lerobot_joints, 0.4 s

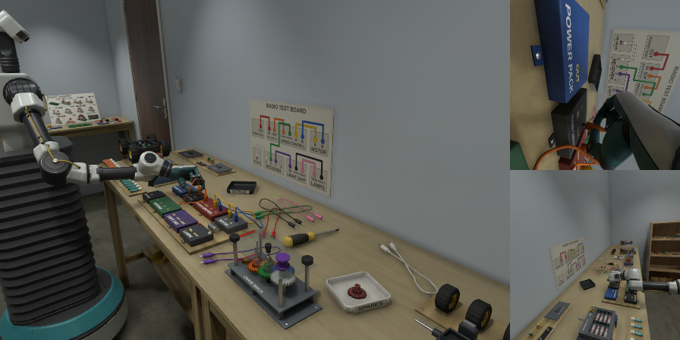R joints 3 44 79 -4 -28 -8, 492 -633 55, 25 -77 -59, 96 26 7, 0, tips 17 36 106, 18 57 108, 7 45 63, -10 44 56, -22 42 50. Torso joints 341. Base. Camera -60 -1749 533, 56 77 -31, 80 -60 -3
{"j1.pos": 2.8, "j2.pos": 44.0, "j3.pos": 78.6, "j4.pos": -4.3, "j5.pos": -27.8, "j6.pos": -7.9, "grip.pos": 0, "thumb_x.pos": 17.0, "thumb_y.pos": 36.3, "thumb_z.pos": 105.8, "index_x.pos": 18.4, "index_y.pos": 56.8, "index_z.pos": 108.3, "middle_x.pos": 6.8, "middle_y.pos": 45.0, "middle_z.pos": 62.6, "ring_x.pos": -10.1, "ring_y.pos": 43.5, "ring_z.pos": 55.7, "little_x.pos": -21.8, "little_y.pos": 41.7, "little_z.pos": 50.3, "t1.pos": 340.6, "forward.pos": 0.0, "left.pos": 0.0, "turn_left.pos": 0.0}

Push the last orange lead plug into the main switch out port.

{"j1.pos": 2.1, "j2.pos": 43.3, "j3.pos": 78.6, "j4.pos": -7.8, "j5.pos": -27.2, "j6.pos": -5.5, "grip.pos": 0, "thumb_x.pos": 21.1, "thumb_y.pos": 58.5, "thumb_z.pos": 89.6, "index_x.pos": 24.4, "index_y.pos": 33.8, "index_z.pos": 90.2, "middle_x.pos": 6.8, "middle_y.pos": 45.0, "middle_z.pos": 62.7, "ring_x.pos": -10.2, "ring_y.pos": 43.4, "ring_z.pos": 54.7, "little_x.pos": -21.2, "little_y.pos": 41.1, "little_z.pos": 51.2, "t1.pos": 340.5, "forward.pos": 0.0, "left.pos": -0.1, "turn_left.pos": 0.0}
